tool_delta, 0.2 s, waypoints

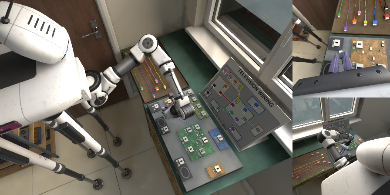R 12 922 511, -42 75 50, 77 1 64, 14. Base. Camera 1006, -9 83 54, 99 11 0

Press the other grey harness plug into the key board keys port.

R498498462501483504486 B500500500
